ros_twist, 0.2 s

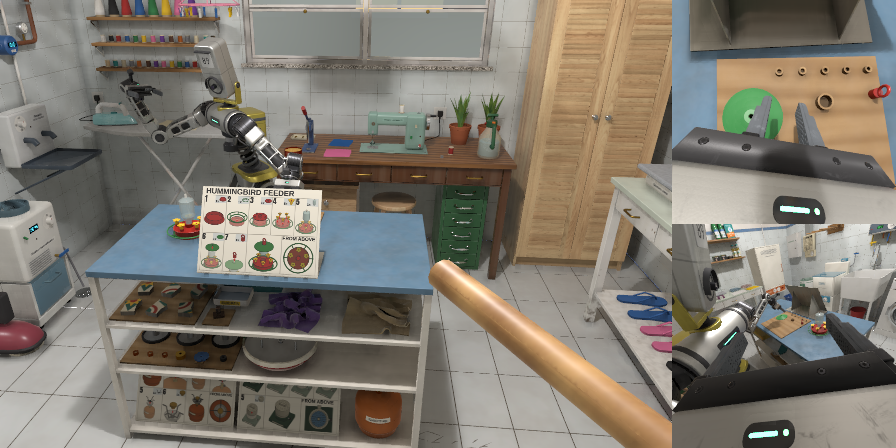R 367 -153 446, -22 97 -7, 97 23 6, 110. L 116 699 100, 48 40 -78, 57 -82 -7, 34. Base. Camera 952 2350 880, -50 -76 -42, -84 55 0

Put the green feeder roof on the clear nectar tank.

right_twist: {linear: {x: 0.000, y: 0.000, z: 0.000}, angular: {x: 0.00, y: 0.00, z: 0.00}}
right_gripper: {position: 0.110}
left_twist: {linear: {x: -0.148, y: 0.070, z: -0.076}, angular: {x: 0.01, y: -0.32, z: 0.59}}
left_gripper: {position: 0.034}
cmd_vel: {linear: {x: 0.000, y: 0.000}, angular: {z: 0.00}}
